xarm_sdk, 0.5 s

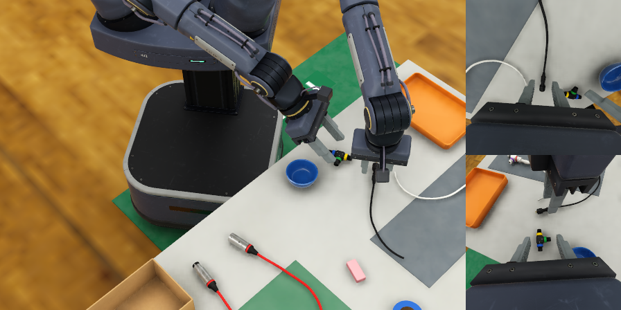R 448 417 46, 13 63 -77, 98 -20 0, 53. L 490 510 41, -17 0 -98, -3 -100 0, 35. Camera 1423 428 1284, -59 -14 -79, -18 98 -4
right.set_servo_cartesian([447.6, 417.1, 45.6, -179.7, -39.7, 78.2])
right.set_gripper_position(410)
left.set_servo_cartesian([490.0, 509.9, 40.6, 179.9, 9.9, -1.8])
left.set_gripper_position(269)

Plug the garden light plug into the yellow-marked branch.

right.set_servo_cartesian([448.3, 427.1, 19.5, -180.4, -39.6, 78.6])
right.set_gripper_position(378)
left.set_servo_cartesian([490.7, 510.4, 16.0, 179.9, 10.0, -1.8])
left.set_gripper_position(184)
